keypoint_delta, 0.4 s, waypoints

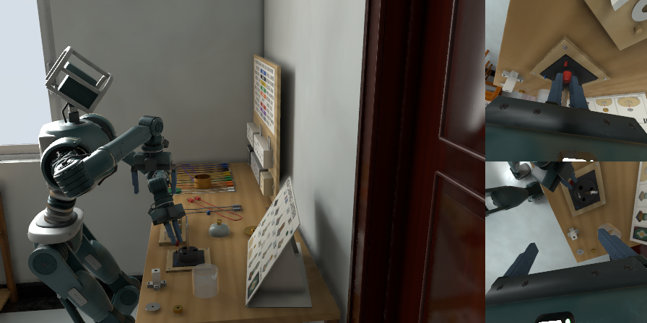R -285 523 1449, 0 100 0, 100 0 -5, 110. L -240 747 1546, 33 83 -45, 80 0 59, 14. Base. Camera 805, 0 29 96, 100 1 0

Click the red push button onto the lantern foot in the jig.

L497512496497499494506499501 B500500500
